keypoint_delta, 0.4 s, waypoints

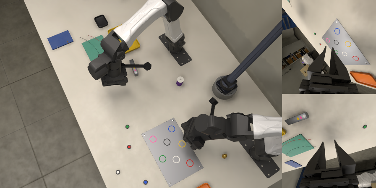R -69 978 482, -10 99 -5, 25 -2 -97, 32. L 174 967 282, -62 78 10, 65 58 -50, 17. Camera 1085, 0 92 40, 100 0 0

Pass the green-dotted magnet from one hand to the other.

R511555357503500507484500503 L508554517434440483447420465
